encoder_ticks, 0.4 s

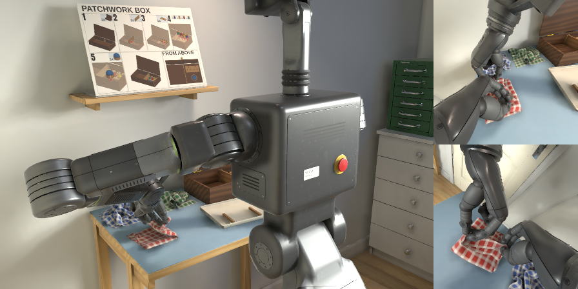R joints 78 -11 -94 54 98 -56 -36, 442 203 72, 0 -13 -99, -9 99 -12, 0, tips 16 44 122, 23 57 125, 6 55 124, -10 43 56, -22 42 51. L joints 59 74 -93 134 22 -42 103, 352 185 71, 0 -49 -87, -99 -11 6, 0, tips 17 -45 122, 23 -56 124, 6 -54 123, -10 -43 56, -22 -42 51. Torso joints 320. Base. Camera -632 683 604, 79 -56 -26, -58 -81 -2
2937,1924,982,2661,3162,1406,1640,0,16,44,122,23,57,125,6,55,124,-10,43,56,-22,42,51,2716,2887,992,3570,2294,1570,3224,0,17,-45,122,23,-56,124,6,-54,123,-10,-43,56,-22,-42,51,320,0,0,2048

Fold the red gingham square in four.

2924,1885,973,2612,3147,1414,1650,0,16,54,118,22,49,122,6,51,122,-10,43,56,-21,41,51,2674,2934,992,3527,2264,1710,3248,0,17,-53,118,22,-52,123,6,-51,122,-10,-43,56,-21,-42,52,320,0,0,2048
